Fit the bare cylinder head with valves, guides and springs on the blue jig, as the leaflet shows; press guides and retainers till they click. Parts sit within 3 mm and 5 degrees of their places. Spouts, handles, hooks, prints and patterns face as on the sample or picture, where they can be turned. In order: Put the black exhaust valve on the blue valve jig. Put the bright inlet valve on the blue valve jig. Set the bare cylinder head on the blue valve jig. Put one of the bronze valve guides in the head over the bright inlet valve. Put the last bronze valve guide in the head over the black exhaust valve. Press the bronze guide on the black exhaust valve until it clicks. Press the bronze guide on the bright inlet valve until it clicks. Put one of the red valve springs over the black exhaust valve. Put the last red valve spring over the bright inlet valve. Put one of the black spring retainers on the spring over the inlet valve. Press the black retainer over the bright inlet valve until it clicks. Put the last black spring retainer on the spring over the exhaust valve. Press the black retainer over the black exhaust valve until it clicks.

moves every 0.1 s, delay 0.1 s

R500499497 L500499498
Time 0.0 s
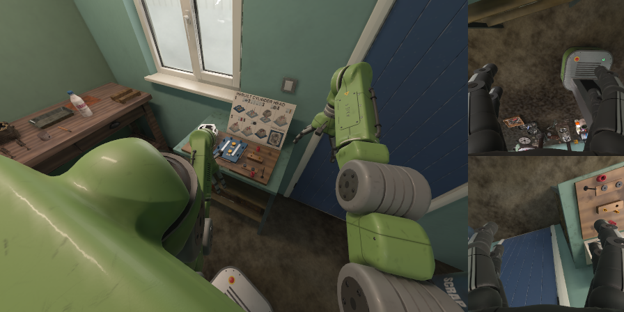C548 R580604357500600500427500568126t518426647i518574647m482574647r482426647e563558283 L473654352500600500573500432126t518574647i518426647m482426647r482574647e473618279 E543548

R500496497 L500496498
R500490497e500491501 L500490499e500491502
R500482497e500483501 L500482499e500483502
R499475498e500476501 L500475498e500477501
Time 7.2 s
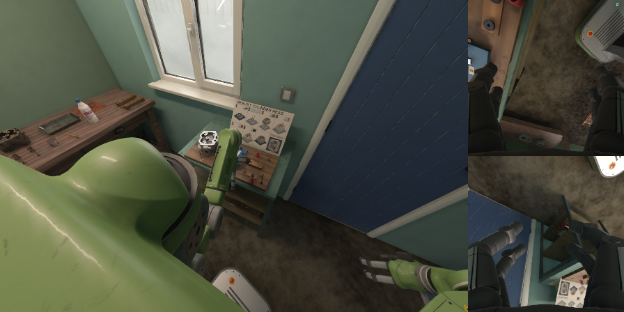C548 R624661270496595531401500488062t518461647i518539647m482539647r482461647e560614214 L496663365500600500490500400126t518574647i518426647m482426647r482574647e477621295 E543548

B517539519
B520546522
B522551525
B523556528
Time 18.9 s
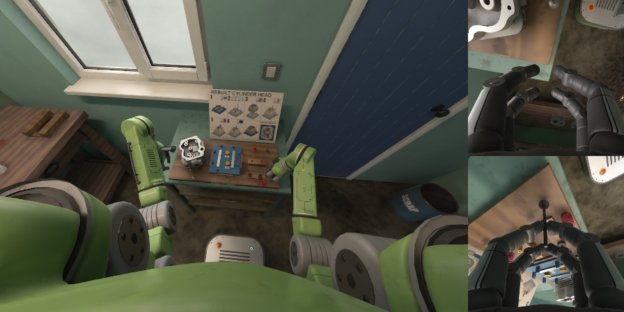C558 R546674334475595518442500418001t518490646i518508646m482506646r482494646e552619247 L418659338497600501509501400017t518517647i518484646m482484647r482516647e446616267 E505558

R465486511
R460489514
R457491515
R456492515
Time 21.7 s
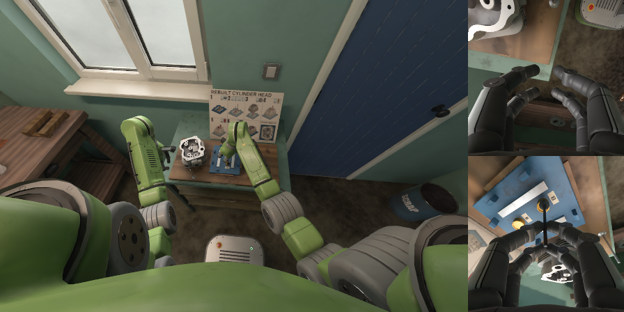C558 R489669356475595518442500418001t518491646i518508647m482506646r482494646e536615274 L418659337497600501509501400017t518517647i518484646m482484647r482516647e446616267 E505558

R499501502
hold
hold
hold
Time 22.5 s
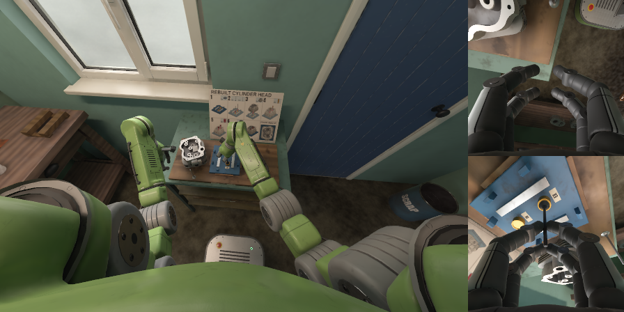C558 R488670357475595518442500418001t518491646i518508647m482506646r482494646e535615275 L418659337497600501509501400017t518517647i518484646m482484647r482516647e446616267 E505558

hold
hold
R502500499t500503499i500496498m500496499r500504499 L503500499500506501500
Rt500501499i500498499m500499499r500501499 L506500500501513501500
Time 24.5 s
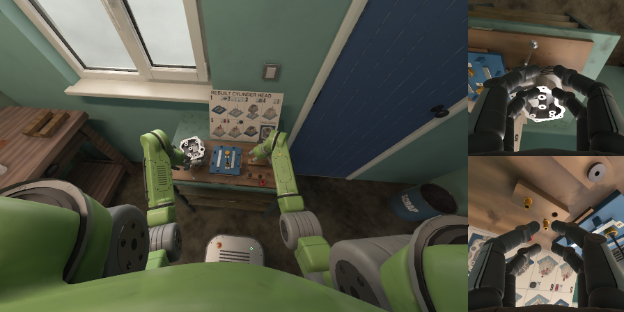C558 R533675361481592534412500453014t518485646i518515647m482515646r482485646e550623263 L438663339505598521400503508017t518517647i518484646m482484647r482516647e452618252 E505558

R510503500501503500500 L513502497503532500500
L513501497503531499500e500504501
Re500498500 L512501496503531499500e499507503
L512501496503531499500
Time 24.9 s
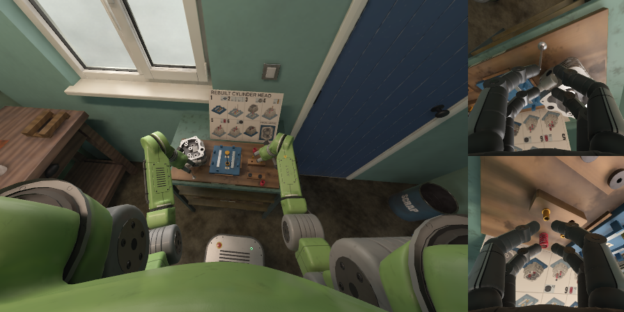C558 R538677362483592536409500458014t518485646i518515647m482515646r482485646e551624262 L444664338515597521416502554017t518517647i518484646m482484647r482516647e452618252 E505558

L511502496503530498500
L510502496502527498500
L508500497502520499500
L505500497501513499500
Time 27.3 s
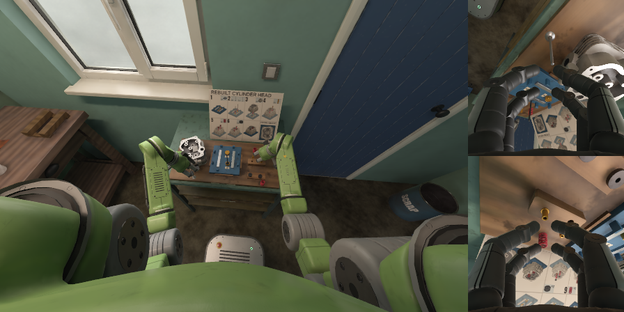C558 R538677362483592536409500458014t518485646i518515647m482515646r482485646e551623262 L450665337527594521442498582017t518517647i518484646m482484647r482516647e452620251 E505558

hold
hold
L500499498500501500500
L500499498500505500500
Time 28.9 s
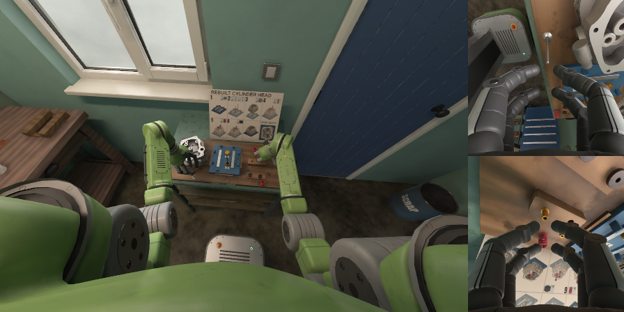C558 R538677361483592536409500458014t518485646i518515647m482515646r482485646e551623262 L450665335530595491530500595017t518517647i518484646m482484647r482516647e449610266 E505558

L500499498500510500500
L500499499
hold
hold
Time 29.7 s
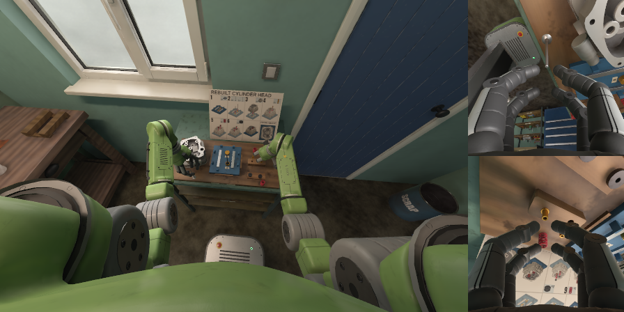C558 R538677361483592536409500458014t518485646i518515647m482515646r482485646e551623262 L449668335528595486546500589017t518517647i518484646m482484647r482516647e448609268 E505558

L500516499
L501512499
L501506499
hold
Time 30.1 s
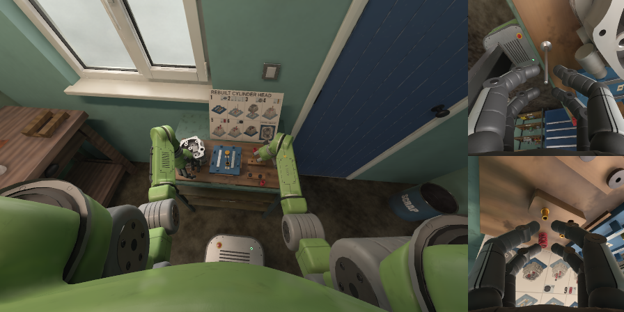C558 R538677361483592536409500458014t518485646i518515647m482515646r482485646e551623262 L449675335527595486546500589017t518517647i518484646m482484647r482516647e448613268 E505558

hold
hold
L500501498t500495500i500504500m500505500r500495500
hold
Lt500495500i500505500m500505500r500495500
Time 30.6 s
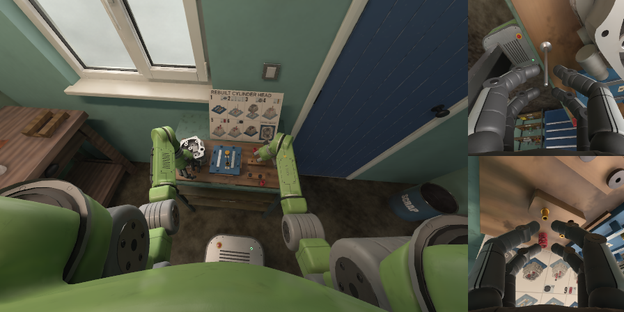C558 R538677361483592536409500458014t518485646i518515647m482515646r482485646e551623262 L450676335527595486546499589016t518516647i518484646m482484647r482516647e449613268 E505558

L500500499t500495500i500505500m500505500r500495500
Lt500495500i500505500m500505500r500495500
Lt500495500i500505500m500505500r500495500
L500499499t500495500i500505500m500505500r500495500
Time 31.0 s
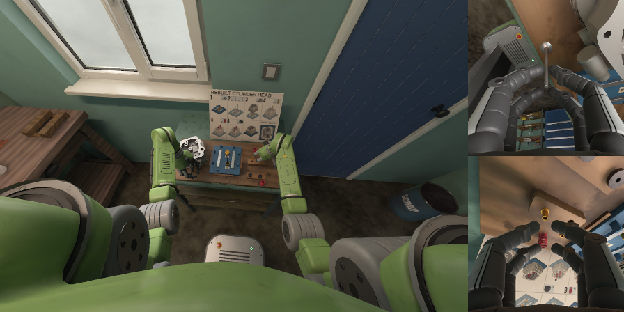C558 R538677361483592536409500458014t518485646i518515647m482515646r482485646e551623262 L449676335527595486546499589003t518509647i518490647m482490647r482510647e449613268 E505558

Lt500498498i500504498m500503498r500497498
Lt500498498
hold
hold
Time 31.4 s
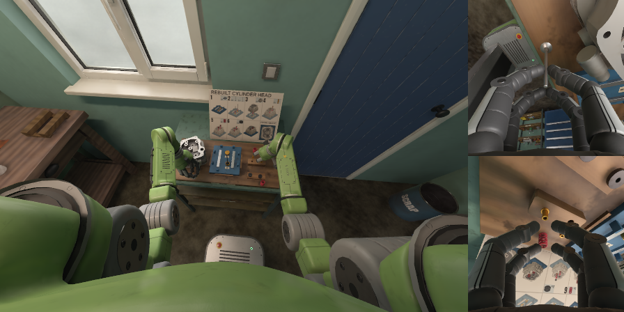C558 R538677361483592536409500458014t518485646i518515647m482515646r482485646e551623262 L449676335527595486546499589001t518508647i518491647m482493646r482507646e448613268 E505558

hold
L501495500t500496499i500504498m500503499r500497499
L503490501500499500500t500495498i500506497m500505498r500495498
L507482504500498500500
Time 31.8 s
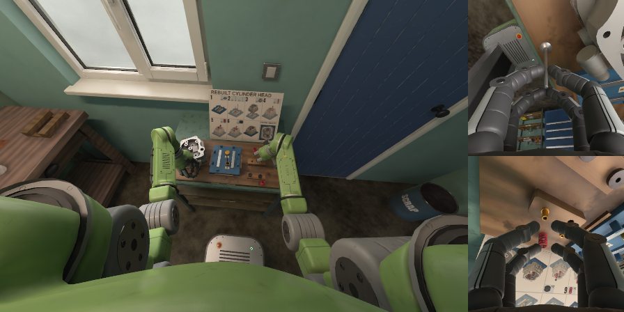C558 R538677361483592536409500458014t518485646i518515647m482515646r482485646e551623262 L450675335527595486546499589001t518508646i518491646m482493646r482507646e449613268 E505558

L511474508500497500500i500506498
L517469513500496500500
L522469517500495500500
L528475522500493500500
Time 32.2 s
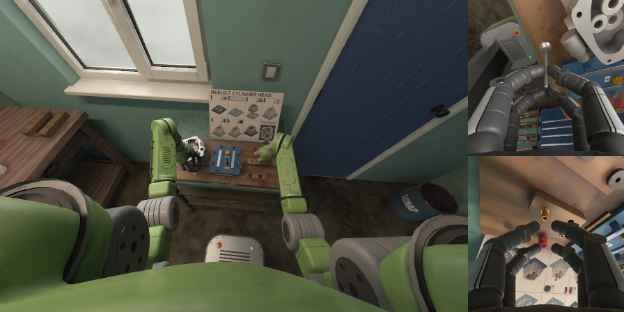C558 R538677361483592536409500458014t518485646i518515647m482515646r482485646e551623262 L454665339528595487542500591001t518508646i518491646m482494645r482506645e449609271 E505558

L533484526500492500500
L536494529500492500500
L537502530500491499500
L537507531500490499500
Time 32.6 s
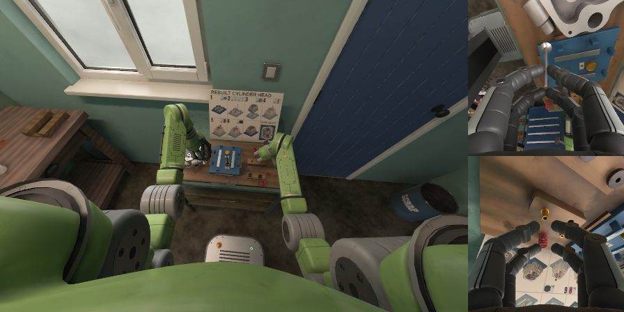C558 R538677361483592536409500458014t518485646i518515647m482515646r482485646e551623262 L468658350528595490532500595001t518508646i518491646m482494645r482506645e452608280 E505558

L537511530501490500500
L536513529501490500500
L533513527501491499500
L527512522502493499500
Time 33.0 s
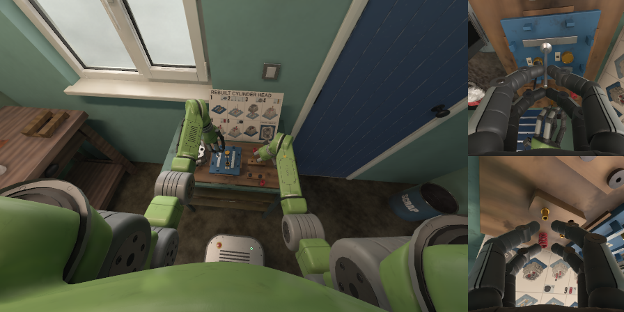C558 R538677361483592536409500458014t518485646i518515647m482515646r482485646e551623261 L484663364530595493518501598001t518508646i518491646m482494645r482506645e458610291 E505558

L521511517502494500500
L514508511501496500500
L507504505
L502502501501499499500
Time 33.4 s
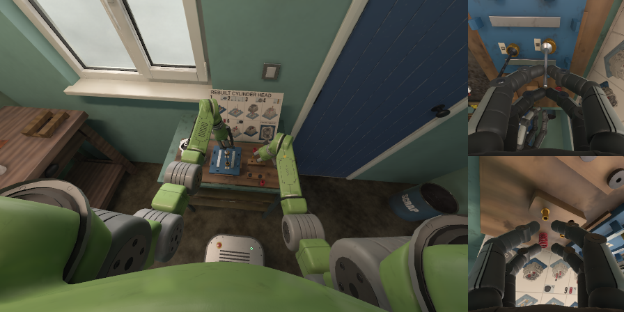C558 R538677361483592536409500458014t518485646i518515647m482515646r482485646e550623261 L494667372530595496510501600001t518508646i518491646m482494645r482506645e462610298 E505558

hold
hold
hold
hold
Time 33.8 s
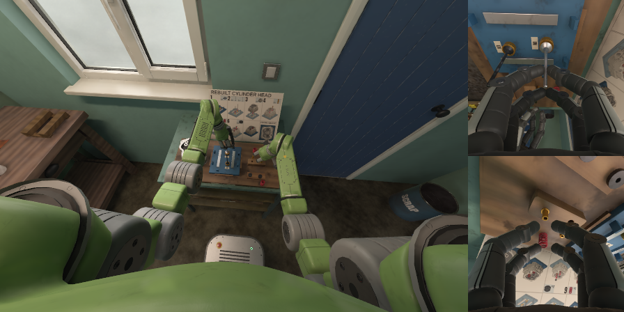C558 R538677361483592536409500458014t518485646i518515647m482515646r482485646e551623261 L495668373531595497509500600001t518508646i518491646m482494645r482506645e462610298 E505558

hold
L500501499
L500502499
L500501499
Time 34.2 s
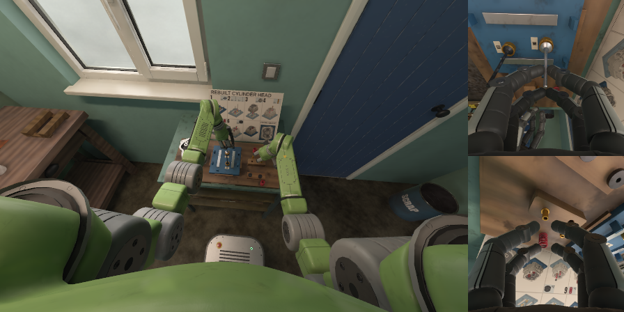C558 R538677361483592536409500458014t518485646i518515647m482515646r482485646e551623261 L495669373531595497509500600001t518508646i518491646m482494645r482506645e462610298 E505558

hold
hold
L500501499
L500502499
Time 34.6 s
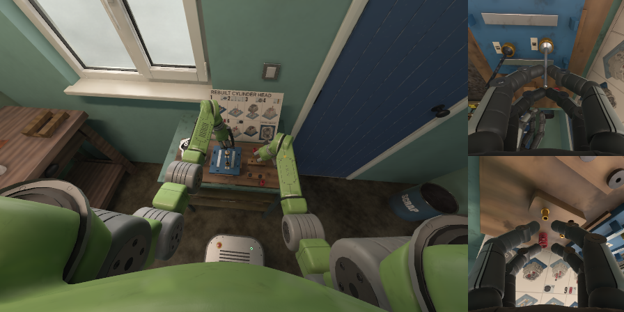C558 R538677361483592536409500458014t518485646i518515647m482515646r482485646e551623261 L495669373531595497509500600001t518508646i518491646m482494645r482506645e462610298 E505558

L500501499
L500500499
hold
hold
L500500499t500497499i500505498m500503499r500497499
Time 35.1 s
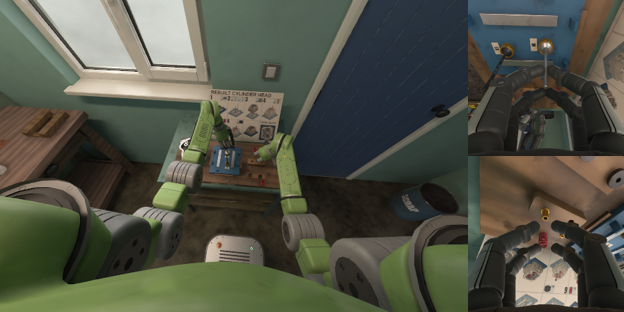C558 R538677361483592536409500458014t518485646i518515647m482515646r482485646e551623261 L495670373531595497509500600001t518508646i518491646m482494645r482506645e462611299 E505558

Lt500499500i500502500m500501500r500499500
Lt500501500i500499500m500499500r500501500
L500498498t500501500i500498500m500499500r500501500
L500490498t500502500i500498500m500498500r500502500
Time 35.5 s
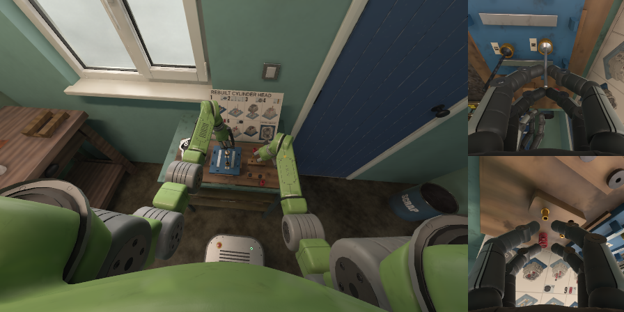C558 R538677361483592536409500458014t518485646i518515647m482515646r482485646e551623261 L495670373531595497509500600002t518508647i518490647m482493646r482507646e462611299 E505558

L498482499500501501500t500503500i500497500m500497500r500503500
L492476499501506502500t500506500i500495500m500495500r500505500
L485475498502512504500i500497500m500494501r500506501
L475483496504520506500i500498500
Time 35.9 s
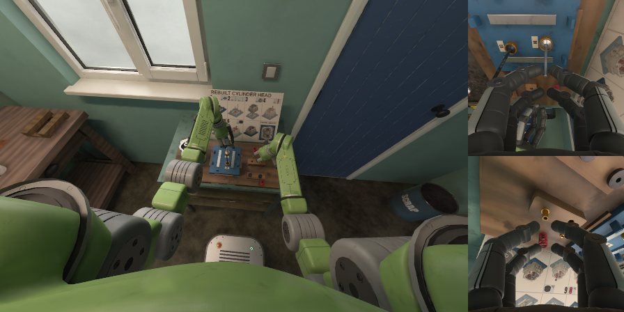C558 R538677361483592536409500458014t518485646i518515647m482515646r482485646e551623261 L493663373529596497513499599009t518512647i518487647m482490646r482510646e462608299 E505558

L466493495505526507500
L463498495505529508500m500498500r500502500
L463498496505530509500
L462499495505529509500
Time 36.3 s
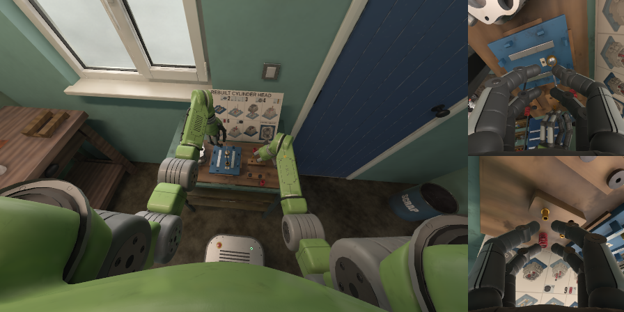C558 R538677361483592536409500458014t518485646i518515647m482515646r482485646e551623261 L480659372518598495547496588014t518515647i518485647m482486647r482514647e459604298 E505558

L462498495505529509500
L460498494504527508500
L458499494504524507500
L458499495503519504500
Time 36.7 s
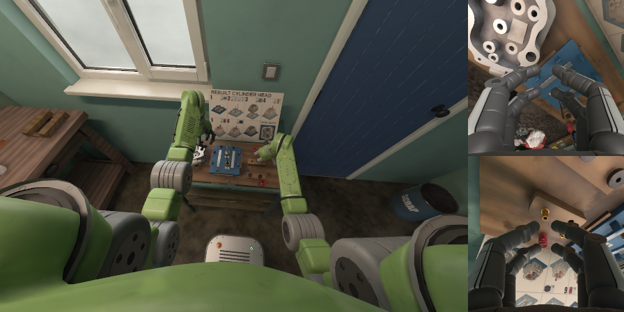C558 R538677361483592536409500458014t518485646i518515647m482515646r482485646e551623261 L462659370504600498580498560014t518515647i518485647m482485646r482515646e455602294 E505558

L462500495501513502500
L471500496500508501500
L481500498500504501500
L491499499500502501500
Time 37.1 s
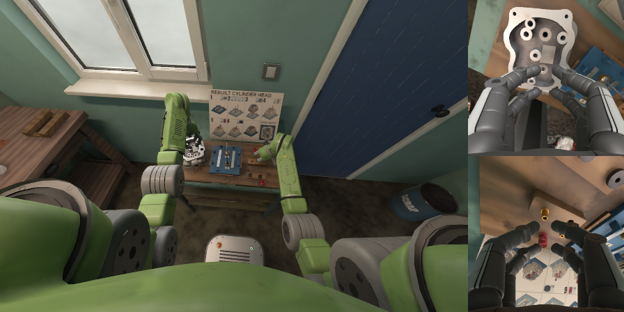C558 R538677361483592536409500458014t518485646i518515647m482515646r482485646e551623261 L446659368500600500591500541014t518515647i518485647m482485646r482515646e451602291 E505558

hold
hold
hold
Lt500501500i500499500m500499500r500501500
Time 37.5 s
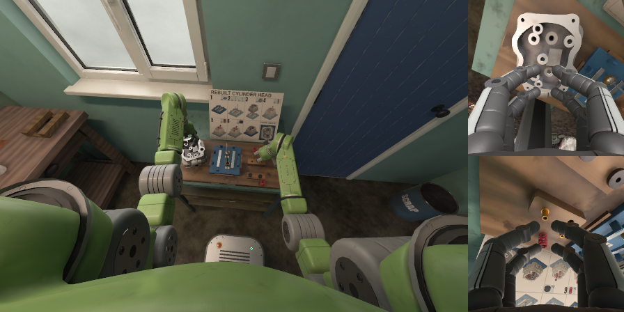C558 R538677361483592536409500458014t518485646i518515647m482515646r482485646e551623261 L443659368499600500592501540014t518515647i518485647m482485646r482515646e450602291 E505558

Lt500514503i500486503m500487503r500513503
Lt500543503i500457503m500457503r500543503
Lt500567493i500429492m500432493r500568493
Lt500567481i500427480m500426480r500574480
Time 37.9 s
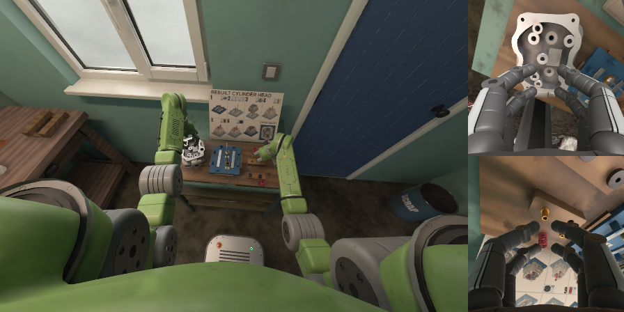C558 R538677361483592536409500458014t518485646i518515647m482515646r482485646e551623261 L444659368499600500592501540041t518530650i518472650m482472650r482528650e450602291 E505558

Lt500547478i500448478m500448478r500552478
Lt500524483
Lt500509492i500491492
hold
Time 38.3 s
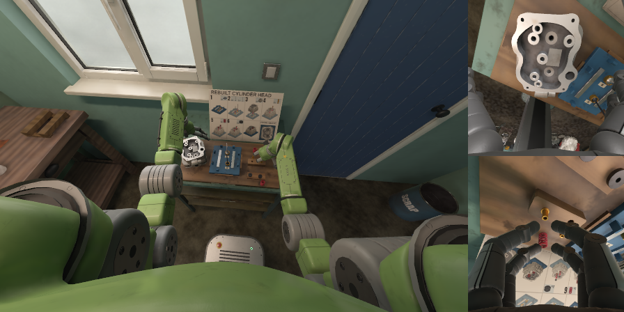C558 R538677361483592536409500458014t518485646i518515647m482515646r482485646e551623261 L443659368499600500592501540126t518593634i518400631m482401631r482599631e450602291 E505558

Lt500505495
Lt500502497i500499499m500499499r500501499
L500501498t500498502i500503502m500503502r500497502
L500507498t500493506i500509505m500509505r500491505
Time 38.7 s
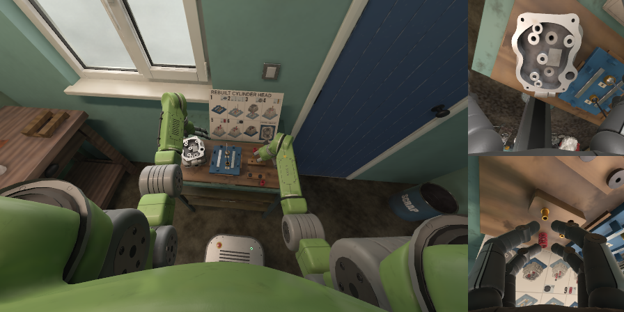C558 R538677361483592536409500458014t518485646i518515647m482515646r482485646e551623261 L444659368499600500592501540126t518600628i518400630m482398629r482602629e450602291 E505558

L501514499t500488510i500513508m500513508r500487508
L501519499t500488509i500512507m500513508r500487508
L500522499t500494504i500505503m500505503r500495503
L500523499t500496503i500503503m500504503r500496503
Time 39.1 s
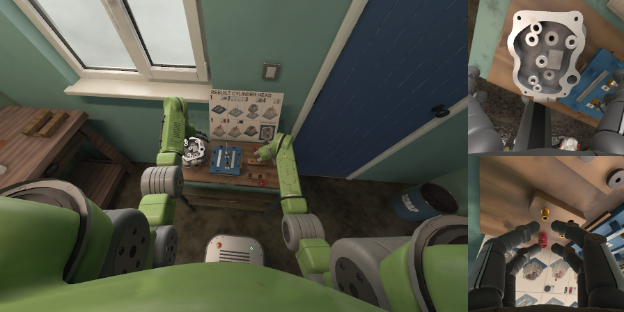C558 R538677361483592536409500458014t518485646i518515647m482515646r482485646e551623261 L444664368499600500592501540126t518590636i518410636m482409636r482591636e450604291 E505558

L500522499t500498501i500503502m500504502r500496502
L500519499t500500501i500501501m500501501r500499501
L500514499t500499500i500503501m500503501r500498501
L500507498t500497502i500506503m500506503r500495503
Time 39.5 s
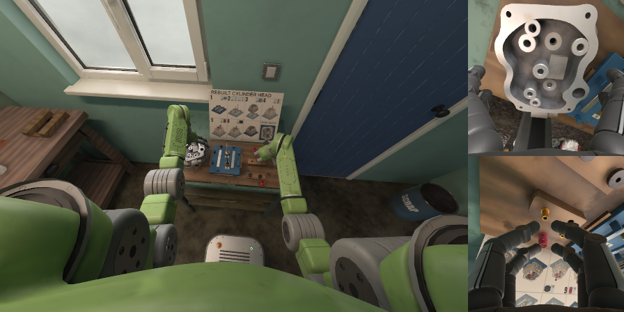C558 R538677361483592536409500458014t518485646i518515647m482515646r482485646e551623261 L444674368499600500592501540126t518586639i518414639m482414639r482586639e450608291 E505558

Lt500499500i500499500m500500501r500500501
Li500498500
Lm500497499
Lt500499501i500503501m500502501r500497502
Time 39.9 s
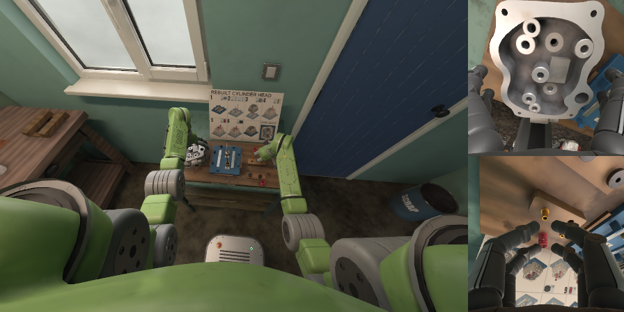C558 R538677361483592536409500458014t518485646i518515647m482515646r482485646e551623261 L443676368499600500592501540126t518585639i518414640m482414640r482586640e450609291 E505558

Lt500497503i500507504m500507504r500493504
Lm500506504r500492504
Lt500496503r500493504
L501499499t500495503i500504503m500505503r500495503
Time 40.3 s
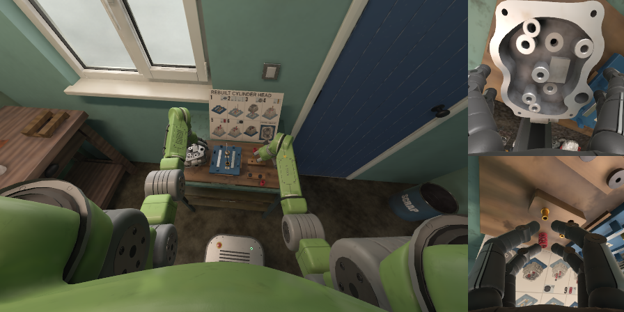C558 R538677361483592536409500458014t518485646i518515647m482515646r482485646e551623261 L443676368499600500592501540126t518583642i518419643m482419643r482580643e450609291 E505558

Li500504502m500506503r500496502
Lt500496502i500505503m500506503r500495502
Lt500496502i500506502m500505502r500495501
Lm500504501r500497501
